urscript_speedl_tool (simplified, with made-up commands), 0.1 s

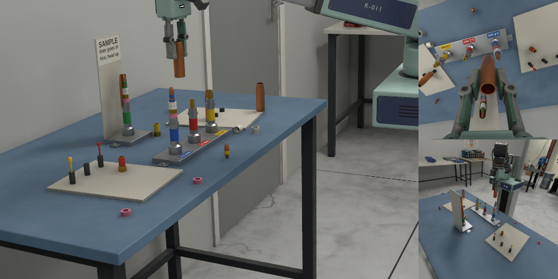R -93 277 1646, 0 100 0, -63 1 -78, 26. Camera 1388, -1 29 96, 100 5 0

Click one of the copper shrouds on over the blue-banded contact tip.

speedl(in_tool([-0.005, 0.029, 0.064, 0.00, 0.00, -0.10]), a=5)
rq_move(253)
